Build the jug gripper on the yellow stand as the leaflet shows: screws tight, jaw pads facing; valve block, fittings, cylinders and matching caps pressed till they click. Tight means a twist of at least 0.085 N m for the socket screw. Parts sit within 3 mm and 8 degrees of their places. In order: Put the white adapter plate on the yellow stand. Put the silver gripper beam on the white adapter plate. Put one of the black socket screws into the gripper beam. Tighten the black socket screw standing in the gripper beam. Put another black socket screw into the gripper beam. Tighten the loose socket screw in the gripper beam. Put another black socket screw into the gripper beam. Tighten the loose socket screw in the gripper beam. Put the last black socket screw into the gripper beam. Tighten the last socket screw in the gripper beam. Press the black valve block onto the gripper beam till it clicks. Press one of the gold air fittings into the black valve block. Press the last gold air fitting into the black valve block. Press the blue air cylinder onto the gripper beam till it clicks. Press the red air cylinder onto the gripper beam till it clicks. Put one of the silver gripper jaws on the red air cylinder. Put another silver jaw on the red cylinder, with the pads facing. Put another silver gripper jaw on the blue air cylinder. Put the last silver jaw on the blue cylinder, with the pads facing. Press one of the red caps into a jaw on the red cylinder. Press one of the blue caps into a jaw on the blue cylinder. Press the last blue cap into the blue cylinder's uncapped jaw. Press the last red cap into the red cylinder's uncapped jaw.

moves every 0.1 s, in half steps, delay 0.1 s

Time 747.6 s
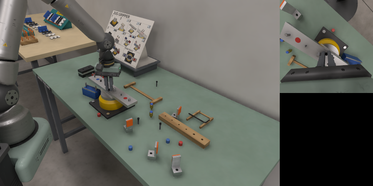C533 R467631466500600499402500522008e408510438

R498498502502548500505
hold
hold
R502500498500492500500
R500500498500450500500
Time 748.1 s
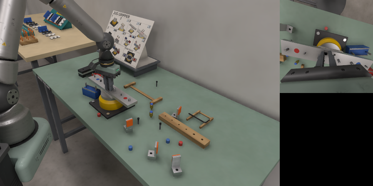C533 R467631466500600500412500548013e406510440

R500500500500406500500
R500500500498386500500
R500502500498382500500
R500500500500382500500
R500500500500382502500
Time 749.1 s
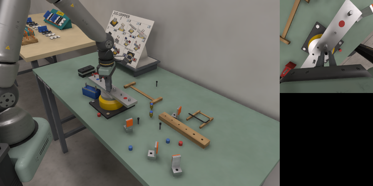C533 R467631466501600500507500400013e417507427

R500500500498382502500
R500500500500384500500
R500500500500384500500
R500500500500384500500
R500502502500384500500
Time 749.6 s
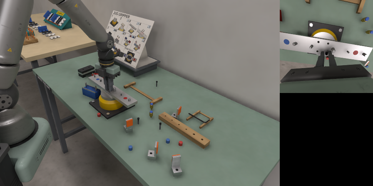C533 R467631466500600500593500463013e422507422

R500500500500382500500
R500500498500382500500
R500502498500382500500
R500502500498382500500e525504476
R500500500498384500500
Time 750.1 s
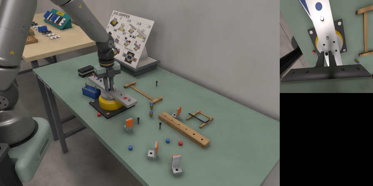C533 R467631466500600499573500568013e427508417

R502500500500384500500
R500500500500382500500
R500500500500386502500
R500500500500400502500
R500502500500418500487
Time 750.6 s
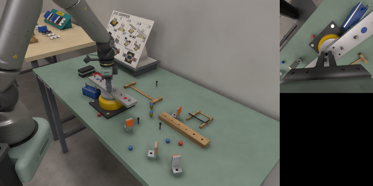C533 R467631466500600499484501599013e432509412

R500500502500452500500
hold
hold
hold
hold
R500500500502550500500
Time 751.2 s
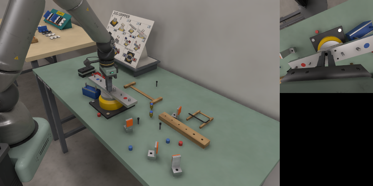C533 R467631466500600499456501590009e435510410

R500500500502600500500
R500500500500616498500
R500500500498616500500
R500500500500616500500
R500500500500618500500
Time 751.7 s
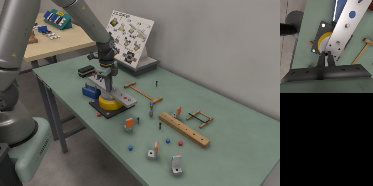C533 R467632466500600500555500583009e429508416

R500500500500618500500
R500500498500616500500
R500500498500616500500
R500500498498618500500
R498500498498618500500
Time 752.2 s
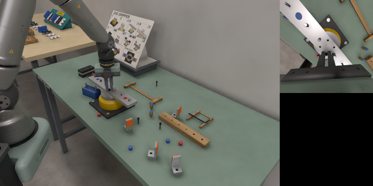C533 R467632466500600500599500486009e423507422

R498500498500618500500
R498500498500618500500e486500514
R498500498500616500500
R498498498500616500500
R498498500500616500500
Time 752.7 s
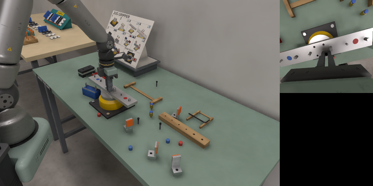C533 R467632466501600500531500405009e418507427

R498498500500616500500
R498498500500616500500
R498498500500618500500
R498498500502618500500
R498498500502616500500
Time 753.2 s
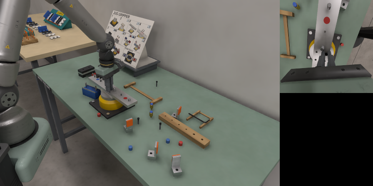C533 R467632466500600499436500424009e414508432

R498498500500616500500
R498498502500618500500
R498498502500614500500
R498498502500600500500e482506519
R498498502500582500510
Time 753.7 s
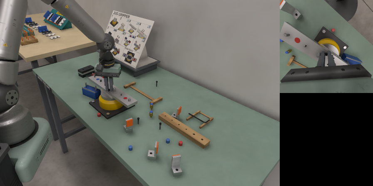C533 R467632466500600499405500530009e407510439

R498498502500548500504
hold
hold
R500500500500492500500
R500500500500450500500
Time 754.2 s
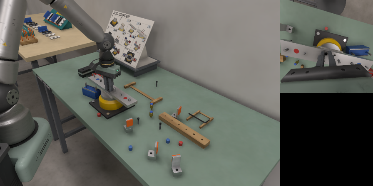C533 R467631466500600499412500548013e406511441

R500500500500406500500
R502500500500386500500
R500500498500382500500
R500500500500382500500
R500500500500384502500
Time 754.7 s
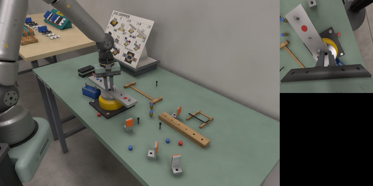C533 R467631466501600499414500450013e411508434

R500500500500384502500
R500500500500382500500
R500500500500382500500
R500500500500382502500
R500500498500384502500
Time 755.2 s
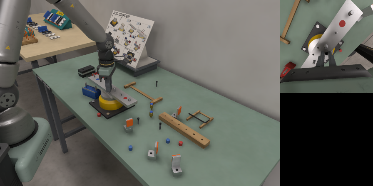C533 R467631466500600500508500400013e417507428

R500500500500384500500
R500500500500382500500
R500500500500382500500
R500500500500384500500e523500477
R500500500500384500500
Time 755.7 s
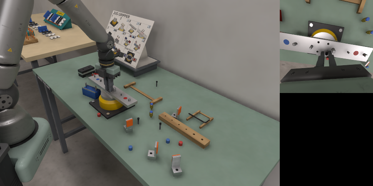C533 R467631466500600500588500453013e421507424

R502500500500382500500
R500500500500382500500
R500500500500384500500
R500500498498384500500
R500500500500382500500
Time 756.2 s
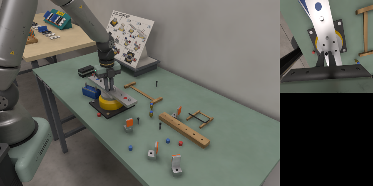C533 R467631466500600499574500568013e428508417

R500500502500382500500
R500500500500384500500
R500500500500386500500
R500500498500398500500
R498500500500418502487
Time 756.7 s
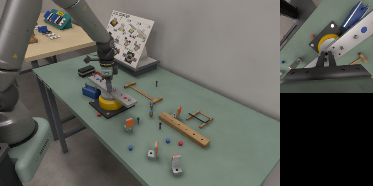C533 R467631466501600500484500599013e432509412

R500500500500454502500
R500500502500484500500
hold
hold
hold
R500500502500552500500
